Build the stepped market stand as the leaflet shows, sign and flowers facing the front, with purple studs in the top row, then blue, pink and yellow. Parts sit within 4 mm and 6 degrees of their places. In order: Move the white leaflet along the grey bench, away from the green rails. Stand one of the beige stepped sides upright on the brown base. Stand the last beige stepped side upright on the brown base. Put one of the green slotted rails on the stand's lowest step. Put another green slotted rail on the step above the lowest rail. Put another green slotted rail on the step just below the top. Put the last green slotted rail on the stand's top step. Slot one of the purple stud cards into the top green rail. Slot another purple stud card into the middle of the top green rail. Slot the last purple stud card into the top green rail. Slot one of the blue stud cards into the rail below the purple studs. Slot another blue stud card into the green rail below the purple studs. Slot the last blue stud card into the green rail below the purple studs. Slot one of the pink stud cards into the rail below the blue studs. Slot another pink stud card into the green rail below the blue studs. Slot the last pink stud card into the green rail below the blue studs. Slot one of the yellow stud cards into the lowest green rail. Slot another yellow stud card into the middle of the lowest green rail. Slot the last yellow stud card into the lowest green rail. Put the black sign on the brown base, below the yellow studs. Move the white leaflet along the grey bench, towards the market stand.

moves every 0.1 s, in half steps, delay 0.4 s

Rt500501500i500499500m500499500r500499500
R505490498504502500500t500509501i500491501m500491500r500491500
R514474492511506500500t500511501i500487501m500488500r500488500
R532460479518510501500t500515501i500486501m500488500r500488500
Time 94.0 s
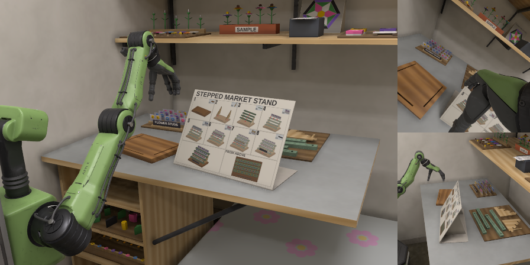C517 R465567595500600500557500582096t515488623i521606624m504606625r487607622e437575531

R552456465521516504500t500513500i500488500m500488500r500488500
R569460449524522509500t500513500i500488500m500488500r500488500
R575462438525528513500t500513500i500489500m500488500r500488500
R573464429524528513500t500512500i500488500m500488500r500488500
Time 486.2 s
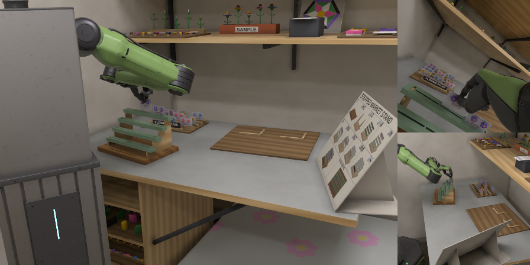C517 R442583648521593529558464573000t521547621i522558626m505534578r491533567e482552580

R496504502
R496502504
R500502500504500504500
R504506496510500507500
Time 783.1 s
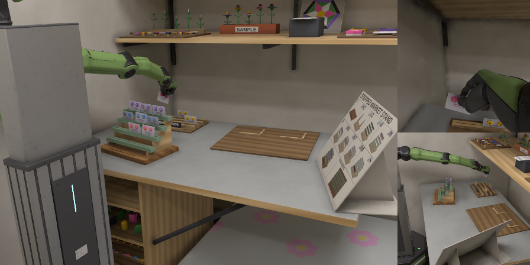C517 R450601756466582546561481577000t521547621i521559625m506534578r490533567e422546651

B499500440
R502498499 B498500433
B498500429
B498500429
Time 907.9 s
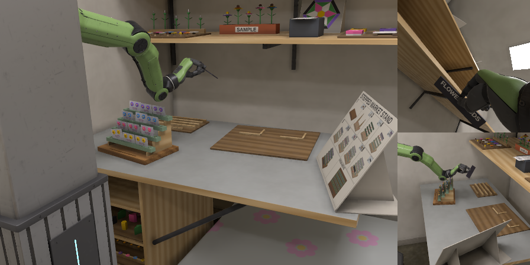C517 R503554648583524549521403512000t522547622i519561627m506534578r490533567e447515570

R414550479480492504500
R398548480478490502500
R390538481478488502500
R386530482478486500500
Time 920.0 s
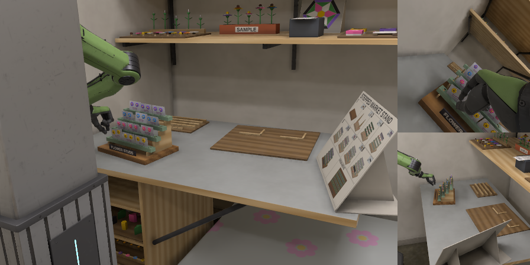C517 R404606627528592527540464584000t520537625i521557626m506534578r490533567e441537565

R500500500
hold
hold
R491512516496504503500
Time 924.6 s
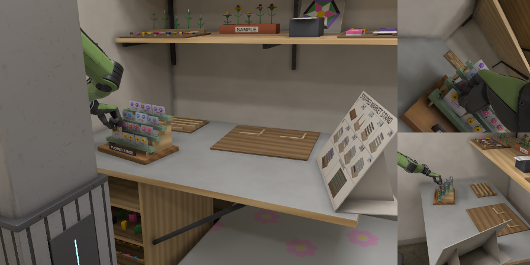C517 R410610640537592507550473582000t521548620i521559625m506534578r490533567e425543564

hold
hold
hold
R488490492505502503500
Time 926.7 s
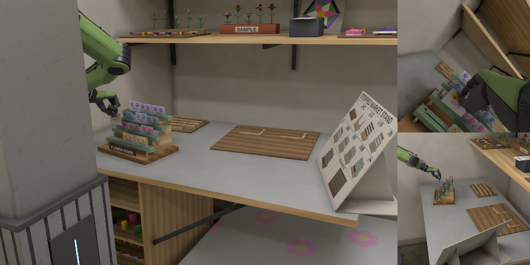C517 R410595639535591522549462579000t521548620i521559625m506534578r490533567e434530566

R500532500e500536502
R498514500e500518502
hold
hold
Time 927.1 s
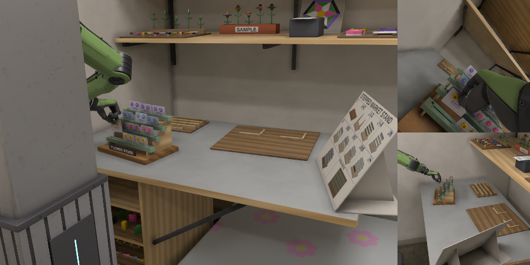C517 R410605639535591522549462579000t521548620i521559625m506534578r490533567e434539565

hold
hold
hold
hold
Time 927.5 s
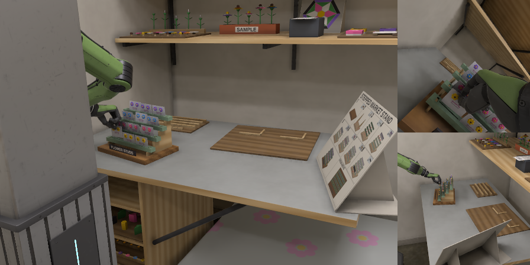C517 R410609639536591522549462579000t521548620i521559625m506534578r490533567e434544566

hold
R502504498
R502508500500498502500
R502508500
R502506500498500500500
R500506500
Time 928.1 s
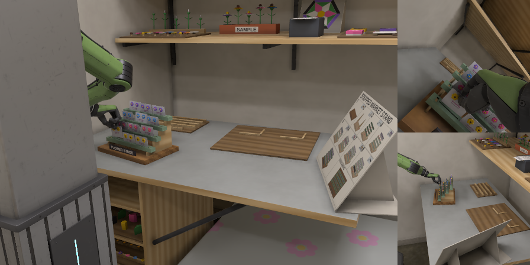C517 R410609639535591522549462579000t521548620i521559625m506534578r490533567e434544566

R498504500
R496502501500500502500
R495502503
R498502500503500505500
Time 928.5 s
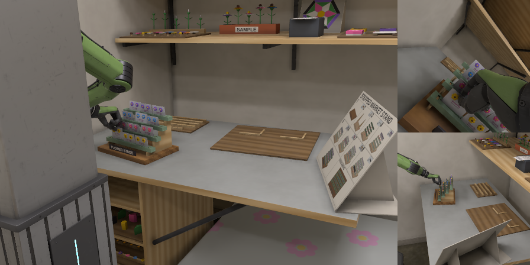C517 R410611639535591521549463579000t521548620i521559625m506534578r490533567e434544565

R504504497506500509500
R508504498507500507500
R510502500505500505500
hold
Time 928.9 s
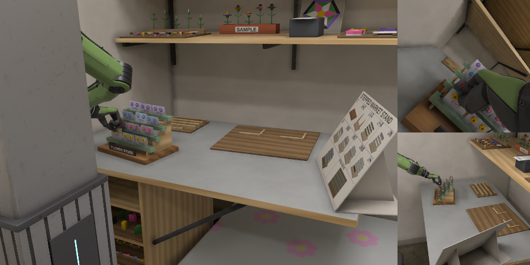C517 R409612639533592521549464579000t521548620i521559625m506534578r490533567e433545565

hold
R500500500
hold
hold
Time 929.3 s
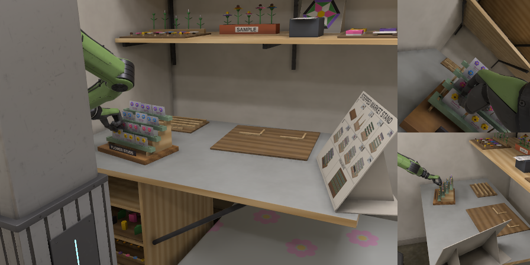C517 R411612639529592526551463578000t521548620i521559625m506534578r490533567e436543565

R500506500
R500512500e500512500
R500512500e502514502
Rt501497503i501495500
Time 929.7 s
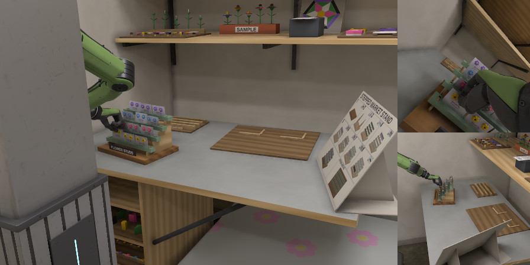C517 R411612639529592525551463578000t521548620i521559625m506534578r490533567e436543565

Rt501499503
Rt502500502i501494500
Rt501499502i500493499
R500504500t501498501i499491498
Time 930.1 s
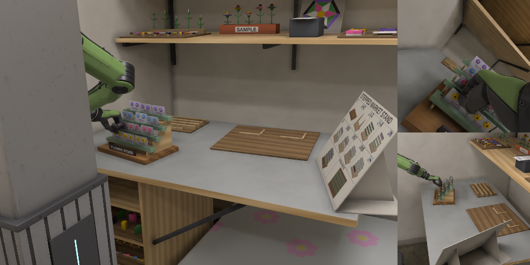C517 R411614639529592526551463578000t521549620i521559625m506534578r490533567e436545565

Rt504492502
Rt504489501
R502506500500500500500t505488501
Rt504489500i499495498
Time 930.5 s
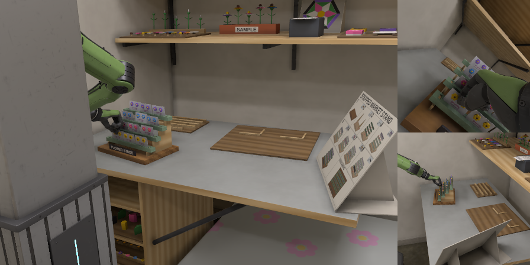C517 R411614639529592526551463577000t522547623i522559627m506534578r490533567e436545565

Rt501497499
Rt497506499
Rt497509499
Rt498508500
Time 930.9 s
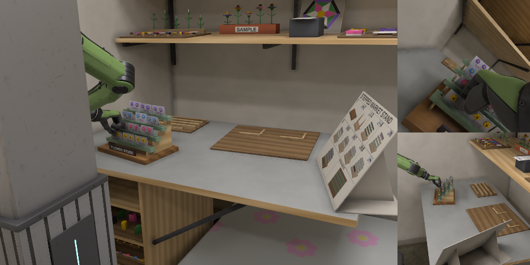C517 R411614639529592526551463578000t525536625i521552625m506534578r490533567e436545565

Rt498511499
Rt496511499
Rt496514497
Rt496515495
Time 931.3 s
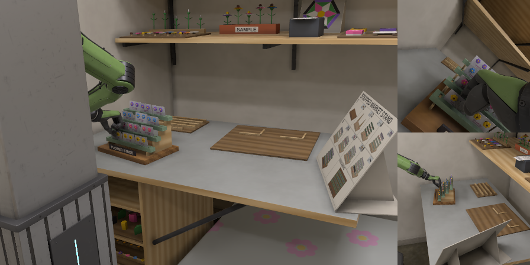C517 R411615639529592526551463578000t524538624i521551625m506534578r490533567e436545565

Rt497513494
Rt498504497i500498498
Rt500497499i501501499
Rt501491501i501503500
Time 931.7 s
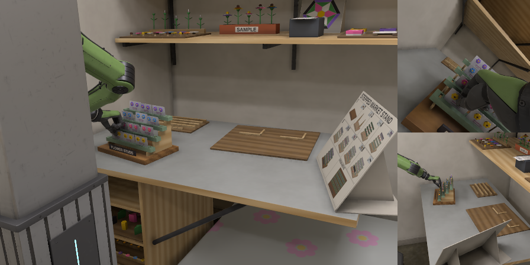C517 R411615639528592525551463578000t522543625i521556626m506534578r490533567e436545565

Rt503487502i501501499
Rt504489503i500499500
Rt500497502
Rt497502500
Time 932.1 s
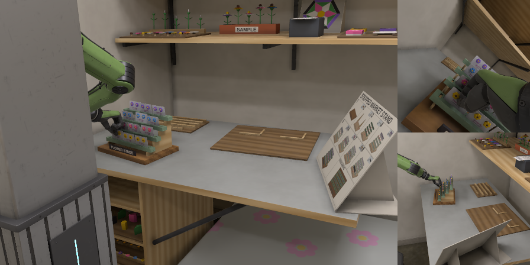C517 R411615639528592525551463578000t522543623i521558625m506534578r490533567e436545565

Ri499499500
Rt497502499
hold
hold
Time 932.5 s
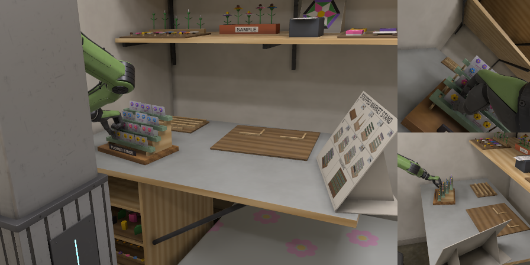C517 R411615639529592525551463578000t524532626i522557625m506534578r490533567e436545565

hold
R496496503t500499500
R495494503
R495488503502500498500
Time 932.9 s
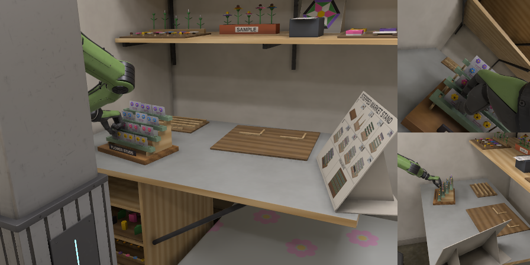C517 R411615639529592525551463578000t520535625i521557625m506534578r490533567e436545565

R498484500504500497500
R500482498504500497500
R499482496504500497500
R495480495504502497500
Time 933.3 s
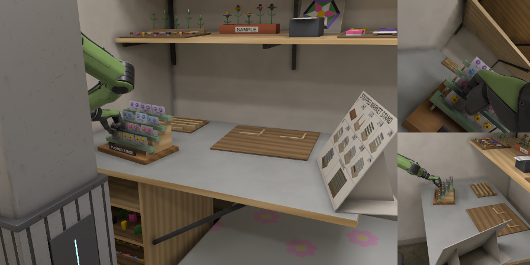C517 R410614640529592526551463577000t520535625i521557625m506534578r490533567e435545565

R493476493504502497500
R485470497505500497500
R476470501506496501500
R452480506504492509500
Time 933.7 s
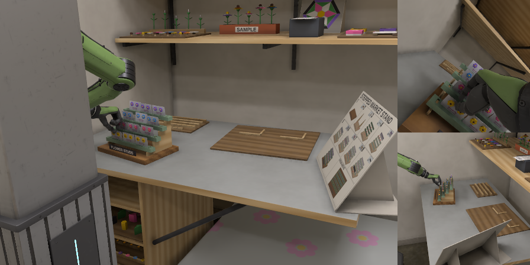C517 R410610639531591528550459576000t520534625i521557625m506534578r490533567e436543566

R433494512500488518500
R431504522501484524500
R443508532503480524500
R470504533503484516500
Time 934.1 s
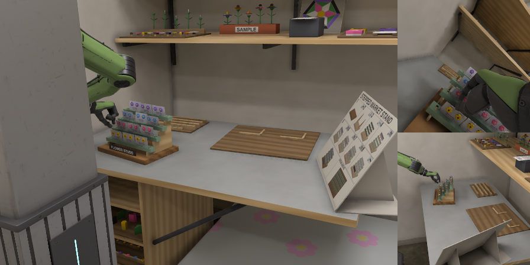C517 R406604639530590532549457576000t520534625i521557625m506534578r490533567e436541568

R495498527504490507500
R504498518502494502500
hold
hold
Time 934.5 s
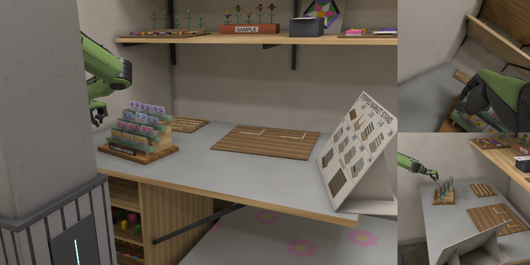C517 R392604645511593535546464581000t520534625i521557625m506534578r490533567e433543568

hold
R502496500
R502486500e502484502
R500472498e502470500
R500458498e502458500
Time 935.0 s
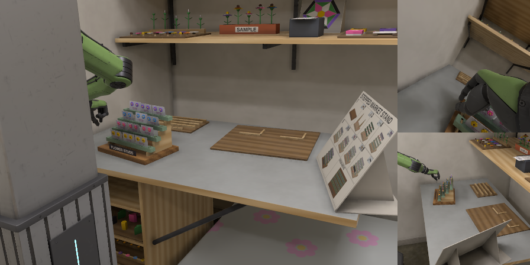C517 R392604648508593536544464582000t520534625i521557625m506534578r490533567e433542569

R500450498e502452502
R500442500e503446504
R502444500e503448504
R502450500e502452502
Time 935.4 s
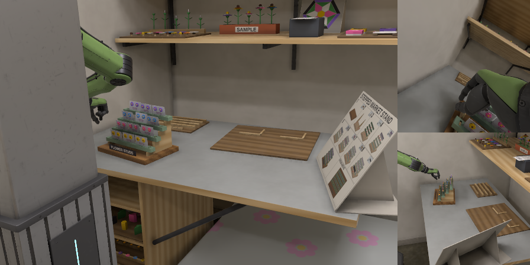C517 R392601648508593537544464582000t520534625i521557625m506534578r490533567e434538569

R502456500498500502500e502456500
R500452500e502454502
R500454500e500454500
R500454500e500456500
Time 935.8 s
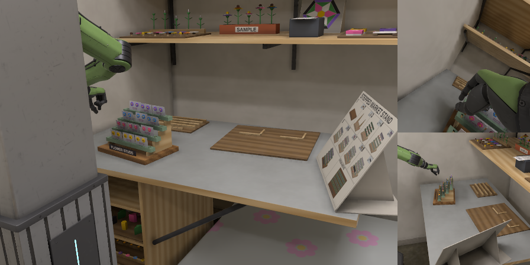C517 R392589648509592538543462582000t520534625i521557625m506534578r490533567e434527569

R502456498e500456500
R502460498e500458498
R500470500e499468496
R500484500
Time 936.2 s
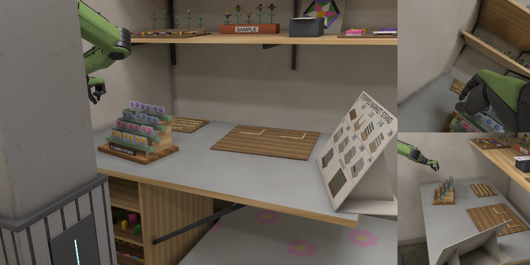C517 R392579648508592538544462582000t520534625i521557625m506534578r490533567e434517570

hold
hold
hold
hold
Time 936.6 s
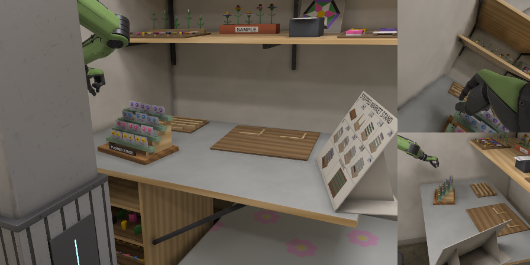C517 R392571648508593537544463582000t520534625i521557625m506534578r490533567e434508569

R516504507500502502500
R536510515502506502500
R555514521505510503500
R569514527507512507500
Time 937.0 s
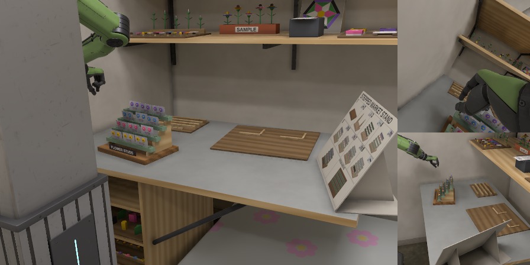C517 R392571648508593537544463582000t520534625i521557625m506534578r490533567e434508569

R582512530510514510500
R590508533513514512500
R595506534511512514500
R590508533511512516500
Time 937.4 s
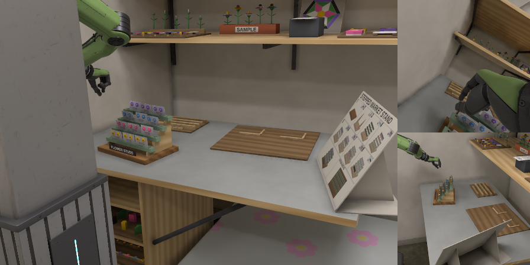C517 R399573651508592539548462579000t520534625i521557625m506534578r490533567e435507569

R570516525505512515500
R546522515500508510500
R522524506497504507500
R506518501496502503500
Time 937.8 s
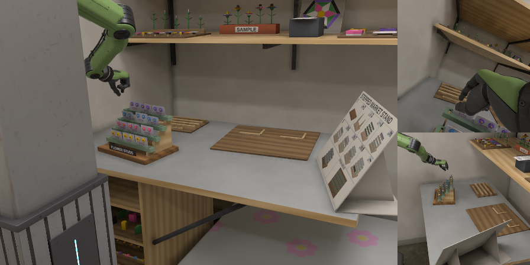C517 R418575658504589546559460571000t520534625i521557625m506534578r490533567e439502570

R498508498
hold
R500500498
hold
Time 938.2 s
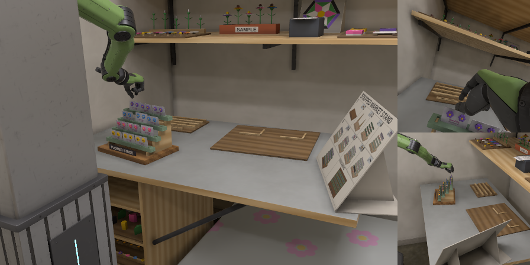C517 R429580662499588547566465566000t520534625i521557625m506534578r490533567e439504568

hold
R498494500e498496500
R498490500e498492500
R500492500e496492499
hold
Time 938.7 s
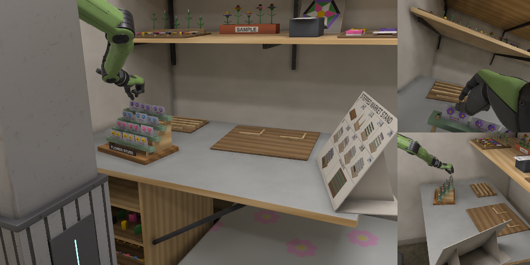C517 R429581662499589546566466566000t520534625i521557625m506534578r490533567e438506568

hold
hold
R500510500498498502500
R502520502495498505500
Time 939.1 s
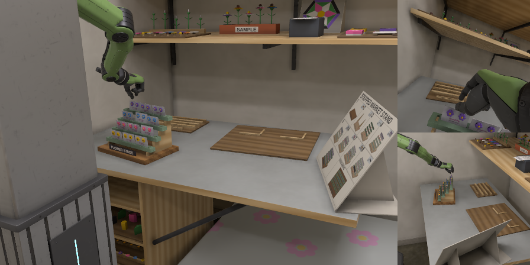C517 R429580662500589546566466566000t520534625i521557625m506534578r490533567e438504568

R502516502
hold
hold
hold
hold
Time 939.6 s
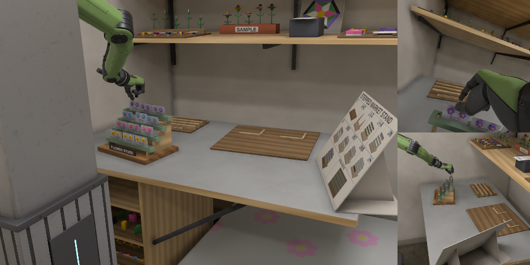C517 R429582662497589545566468568000t520534625i521557625m506534578r490533567e437506567

hold
R500498498
hold
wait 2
R500502500
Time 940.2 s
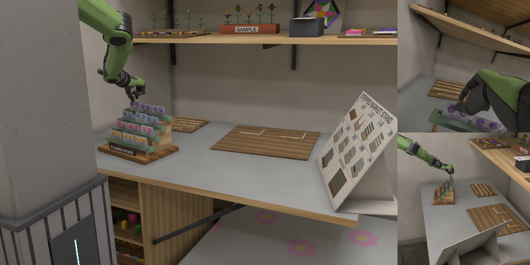C517 R429583663497590544567469568000t520534625i521557625m506534578r490533567e436507567

R500512500e500512500
R500522498e500520500
R500520500e502520500
Re502508502
hold
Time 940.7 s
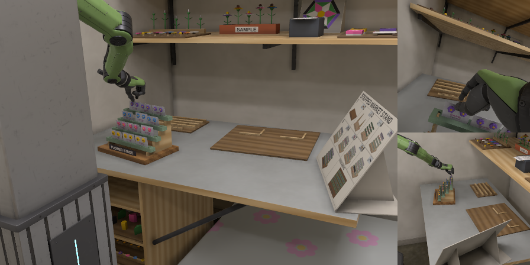C517 R429584662497590544567469568000t520534625i521557625m506534578r490533567e437507567

hold
hold
hold
hold
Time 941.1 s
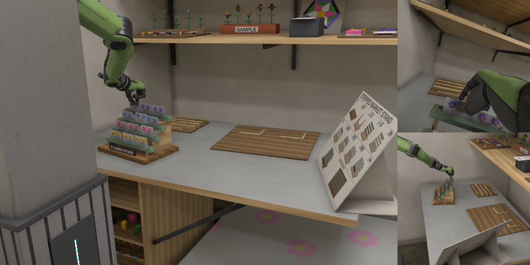C517 R429587663497590544567469568000t520534625i521557625m506534578r490533567e436510567

R497500495
R496498489
R496498489
R496500493
R495502495500500500500
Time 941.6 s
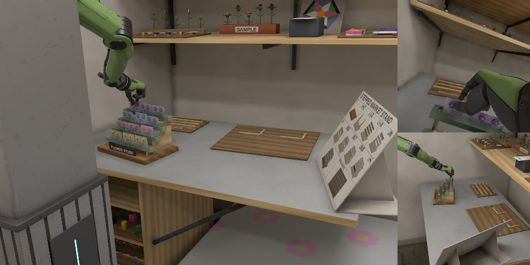C517 R429587662497590544567469568000t520534625i521557625m506534578r490533567e436510567

hold
R498500498
R500498498
R500492498502500500500
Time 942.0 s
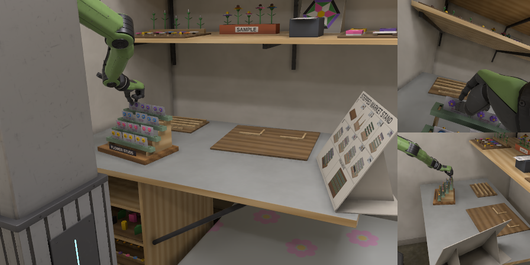C517 R428586661497590544567469568000t520534625i521557625m506534578r490533567e438509567

R500486498504498499500
R497480496504498499500
R496474493505498497500
R497466495507500494500
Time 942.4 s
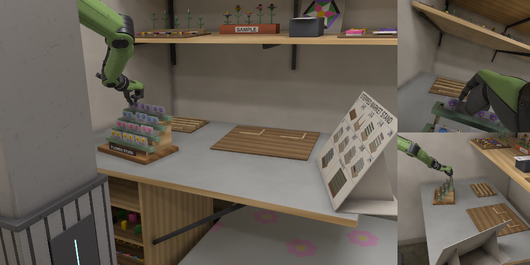C517 R428587660497590544567469568000t520534625i521557625m506534578r490533567e438509567

R499464496508500488500
R493484493498502482500
R481508487489504476500
R472518481485504475500
